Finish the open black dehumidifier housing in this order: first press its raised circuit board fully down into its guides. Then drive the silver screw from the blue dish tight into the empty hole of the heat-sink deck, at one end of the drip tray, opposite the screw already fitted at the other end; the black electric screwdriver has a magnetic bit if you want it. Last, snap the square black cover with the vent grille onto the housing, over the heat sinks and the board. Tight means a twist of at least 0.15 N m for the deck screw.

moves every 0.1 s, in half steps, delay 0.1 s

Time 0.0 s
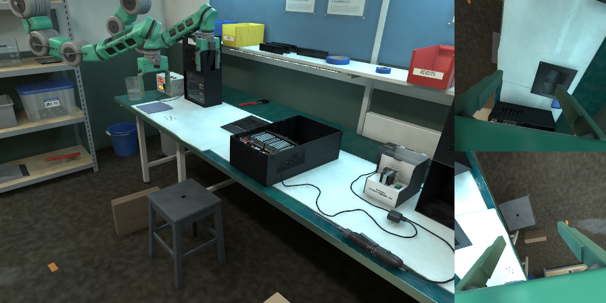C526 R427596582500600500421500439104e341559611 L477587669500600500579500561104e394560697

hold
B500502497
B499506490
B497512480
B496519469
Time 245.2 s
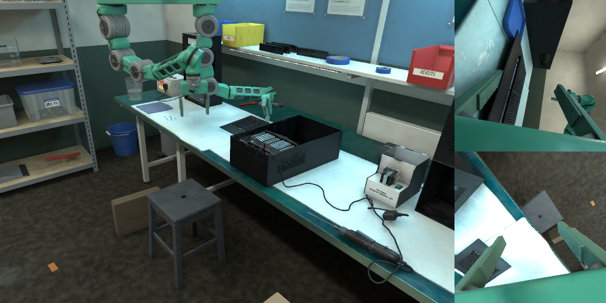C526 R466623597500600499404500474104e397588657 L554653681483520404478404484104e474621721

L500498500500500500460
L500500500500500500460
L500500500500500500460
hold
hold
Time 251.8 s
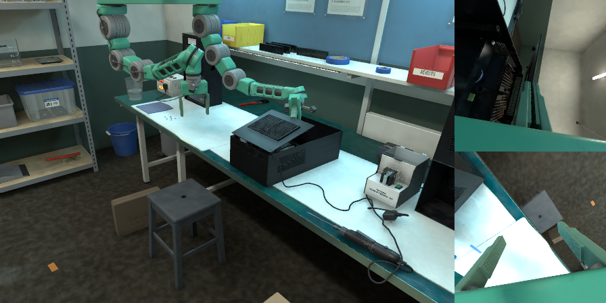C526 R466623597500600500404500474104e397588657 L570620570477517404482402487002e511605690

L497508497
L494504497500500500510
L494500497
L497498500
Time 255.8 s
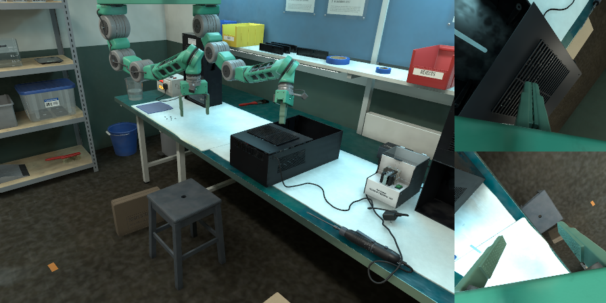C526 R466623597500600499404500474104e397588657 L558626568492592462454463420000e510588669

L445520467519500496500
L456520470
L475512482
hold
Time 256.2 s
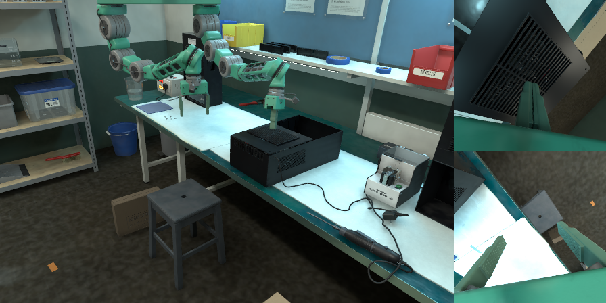C526 R466623597500600499404500474104e397588657 L548629561494596472453473416000e506582661

L497502500
hold
hold
hold
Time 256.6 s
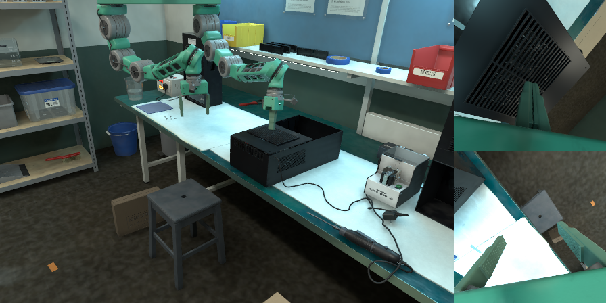C526 R466623597500600500404500474104e397588657 L547630561494596472453473416000e506582661

L501514501
L503526500
L500530500
L500516500
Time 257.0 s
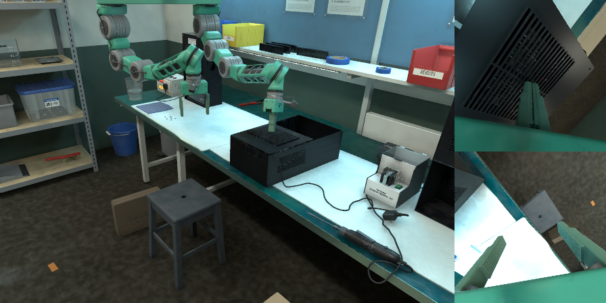C526 R466623597500600500404500474104e397588657 L547633561494596472453473416000e506583661

L497506500497500500500
L496502501
L496502501
L494502500
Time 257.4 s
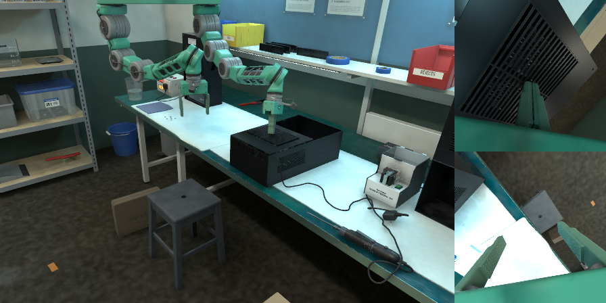C526 R466623597500600500404500474104e397588657 L547634561494596471453472416000e505584662

L494504500
L494506500
L496512501
L496518501
L497524503
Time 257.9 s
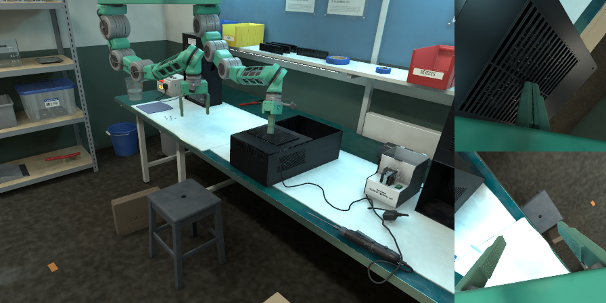C526 R466623597500600500404500474104e397588657 L546635561495595471453472417000e505585662

L497530503
L497532503
hold
hold
hold
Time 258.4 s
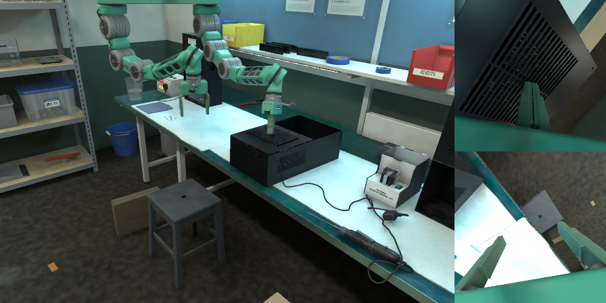C526 R466623597500600500404500474104e397588657 L546635561494595471453471417000e505585662

hold
L500522503
L500516503
L500508503
L498504504
L500502506
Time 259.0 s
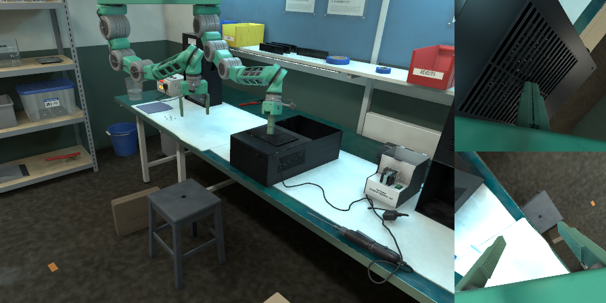C526 R466623597500600499404500474104e397588657 L546635561494596471453472416000e505584662

L498502507
L498500504
L497500503
hold
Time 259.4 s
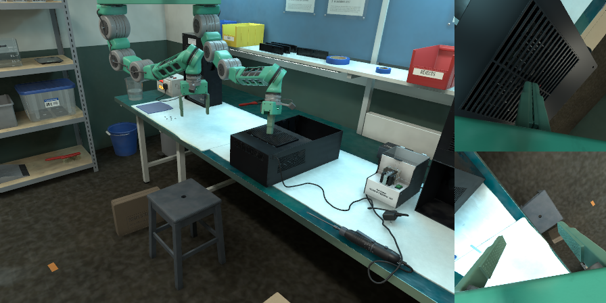C526 R466623597500600500404500474104e397588657 L546635562494596471453472416000e504586663

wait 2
L500506500
L500512500
L500516500
L500522500
L500528500
L500532500
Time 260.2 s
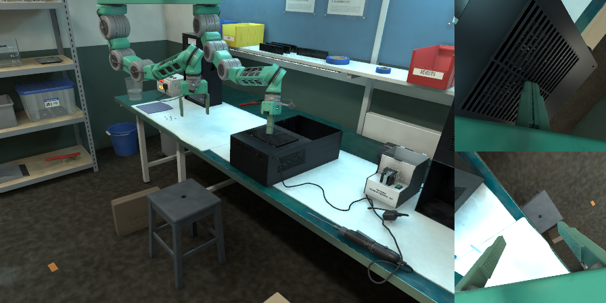C526 R466623597500600500404500474104e397587657 L546635562494595471453472417000e504586663

hold
L498532504
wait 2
L498524504
L500514503
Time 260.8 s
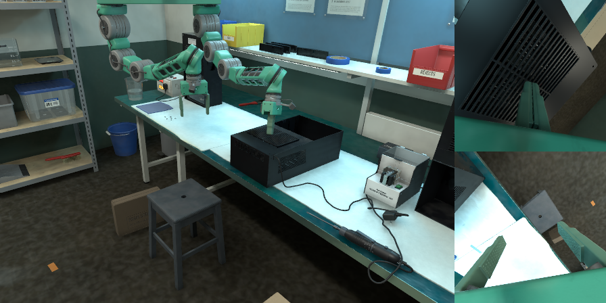C526 R466623597500600499404500474104e397588657 L546635562494595471453471417000e504585663

L501510501
L501506501
L503504503
hold
hold
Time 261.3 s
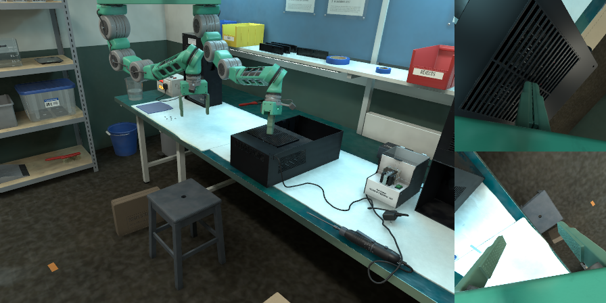C526 R466623597500600499404500474104e397588657 L546635562494596471453472416000e505585663

L503484503e501502499
L504460504501500499540
L498428507500500500540
L490414512500500500540
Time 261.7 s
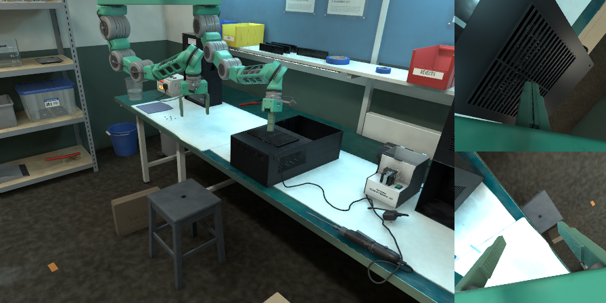C526 R466623597500600499404500473104e397588657 L546631562495596471453472416000e505585663

L478412526500500500540
L469420540500500500540
L467424544500500500540
L467430541501502501540
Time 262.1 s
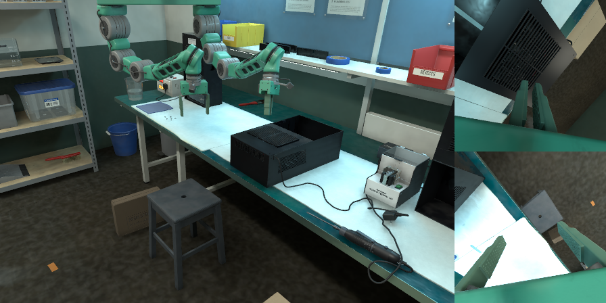C526 R466623597500600500404500474104e397588656 L542614568495595470453471416015e503585664

L475442532503502500540
L481460523503500500540
L490480512501500501540
L496492504501500501540
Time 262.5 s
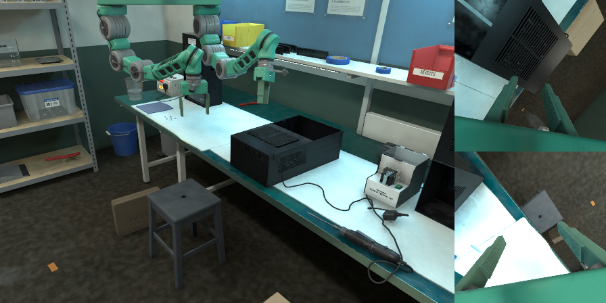C526 R466623597500600500404500474104e397588656 L538604573495596471453472416046e501586667

L500498500500500500540
L500500500500500500540
hold
hold
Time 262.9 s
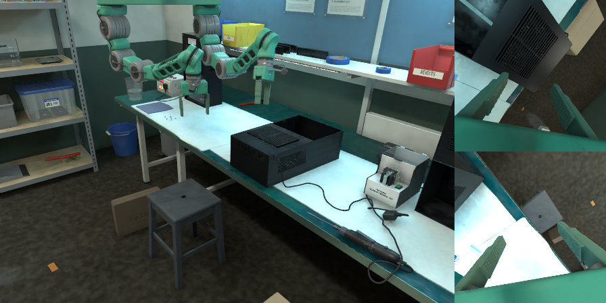C526 R466623597500600500404500474104e397588657 L537603574495596471453472416087e501586667

hold
hold
hold
hold
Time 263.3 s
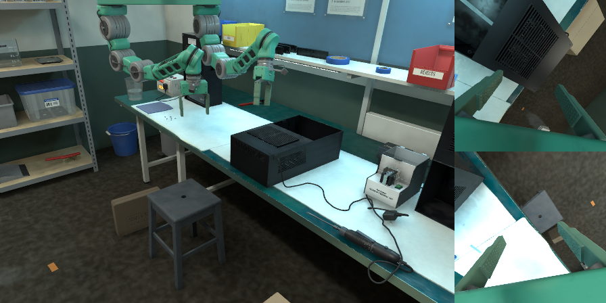C526 R466623597500600500404500474104e397588657 L537603574494596471453472416104e501586667

hold
hold
hold
hold
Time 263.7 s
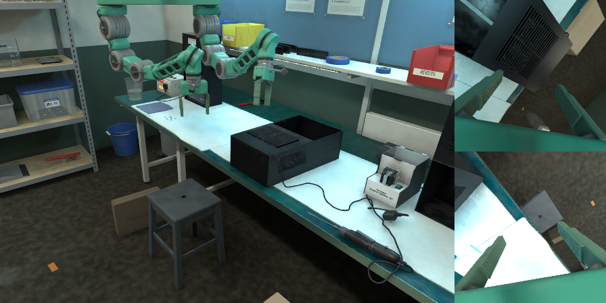C526 R466623597500600500404500474104e397588657 L537603574494596471453472416104e501585667

hold
hold
hold
hold
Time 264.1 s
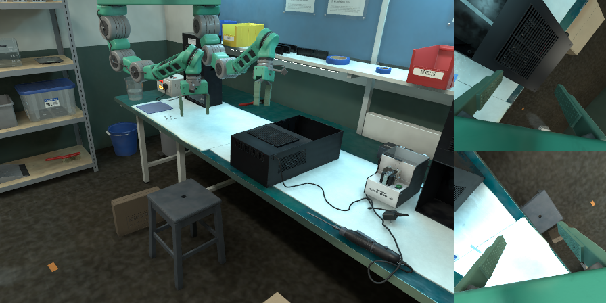C526 R466623597500600500404500474104e397588657 L537603574494596471453472416104e501585667

done
